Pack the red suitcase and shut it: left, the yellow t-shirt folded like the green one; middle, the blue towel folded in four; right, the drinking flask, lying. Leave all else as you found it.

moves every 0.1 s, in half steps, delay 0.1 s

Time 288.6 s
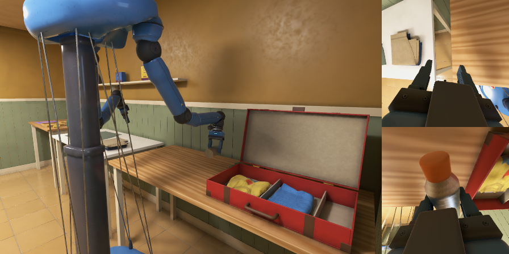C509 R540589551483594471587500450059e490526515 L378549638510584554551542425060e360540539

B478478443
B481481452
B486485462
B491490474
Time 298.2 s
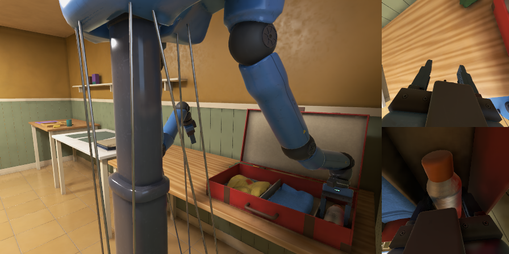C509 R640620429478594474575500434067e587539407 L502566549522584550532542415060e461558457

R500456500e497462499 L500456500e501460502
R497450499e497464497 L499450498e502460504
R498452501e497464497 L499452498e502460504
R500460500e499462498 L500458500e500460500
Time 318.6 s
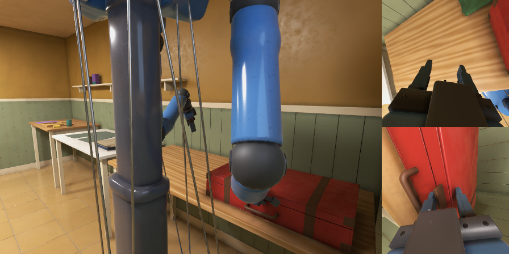C509 R576601443557550565533413537046e531530338 L502549548523584550532542415060e461540456

R499520498
R499522498
R499524498493500505497
R499528498
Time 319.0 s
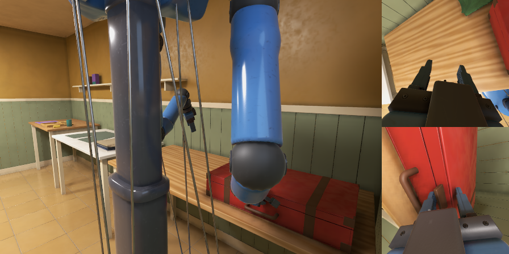C509 R576601443558548566532412536047e532530338 L502549548523584550532542415060e461540456

R499530498
R498532496
R498534496
hold
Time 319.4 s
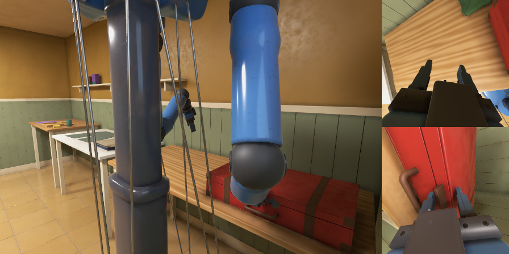C509 R576601443558547566531412535048e532530338 L501549548523584550532542415060e461540456

R503502503498500501500
hold
hold
L500500500
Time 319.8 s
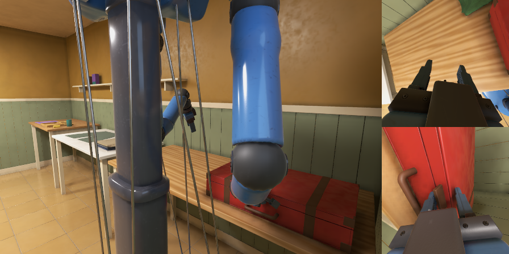C509 R577601443559546567531411535045e532530338 L502549549522584550532542415060e461541457

hold
hold
R497504493493500505509
R493500483489500511500
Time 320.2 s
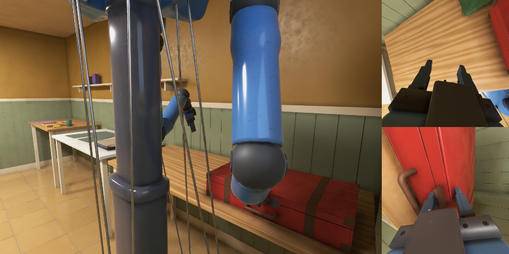C509 R577601443559546566531411535045e532530338 L502549548523584550532542415060e461540456

R482500471484500515500
R472496462482500514540
R470488464484500513540
R475480469484500515528
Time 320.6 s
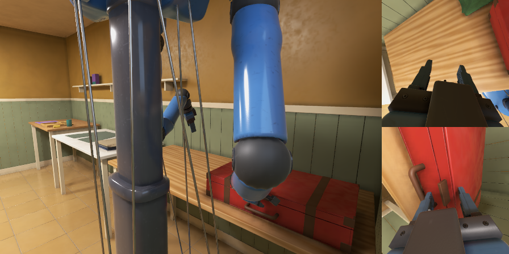C509 R573600438554559561539419544066e532527333 L502549549522584550532542415060e461540457

R480470478483500516500
R485460484484500513500
R489458489487500512500
R493458492489500509500
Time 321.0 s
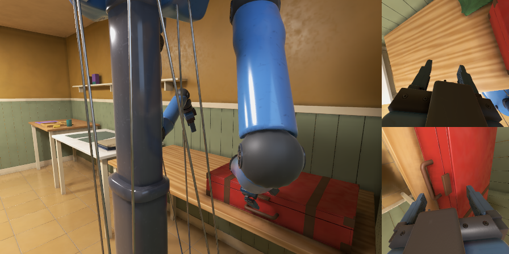C509 R568594432546571553547430553094e533523327 L502549548522584550532542415060e461540456

R493456494490500508500
R496456495492500507500
R497456497492500507500
R497456497492500507500
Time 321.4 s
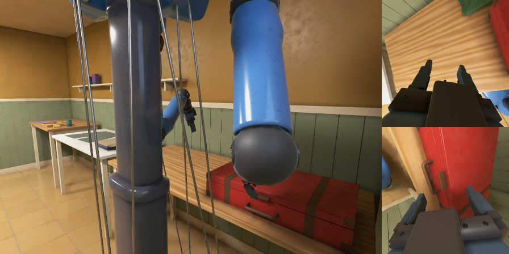C509 R567584431541578547552437558094e529522326 L502549549522584550532542415060e461540456

R499464498493500505500
R500474500495500504500
R500486500
hold
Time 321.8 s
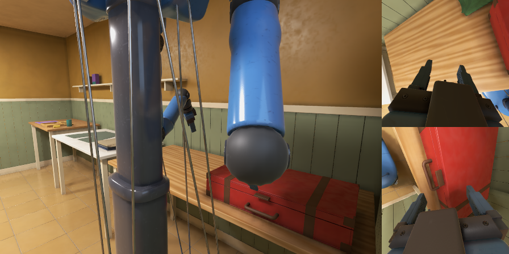C509 R566576430537582543554443562094e527523327 L502549549522584550532542415060e461540456

hold
hold
hold
hold
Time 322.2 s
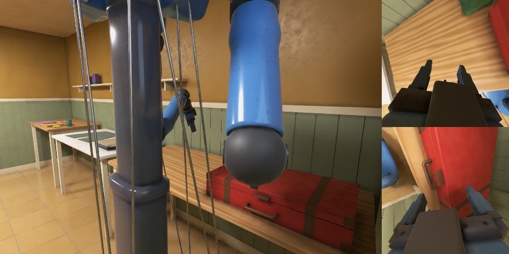C509 R566576430537582543554443562094e527523327 L502549549522584550532542415060e461540456

hold
hold
hold
hold
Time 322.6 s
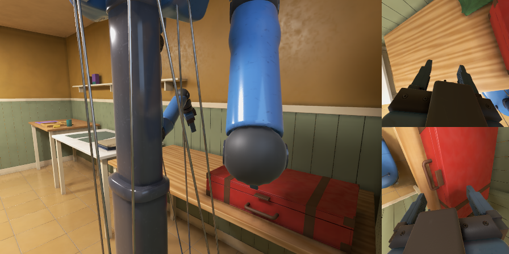C509 R566576430537582543554443562094e527523327 L502549549522584550532542415060e461540456

done
